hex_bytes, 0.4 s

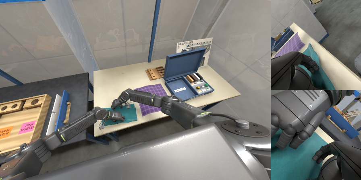R -147 708 308, 0 100 0, -98 0 -18, 43, tips 12 11 105, 20 67 105, 5 67 105, -8 34 55, -18 33 50. L -127 709 207, 0 100 1, -98 0 -18, 42, tips 13 -11 105, 20 -66 105, 5 -66 105, -9 -34 55, -18 -33 50. Base. Head -15 55. Camera 1542, 0 82 57, 100 0 0

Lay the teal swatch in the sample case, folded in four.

7FF7FC8038008008009B47FC83E7FF7F77BB7FE8007A8800800800800800800800800800800800800800B817FE7BD7FD7FB85B7FF8058487FE800800800800800800800800800800800
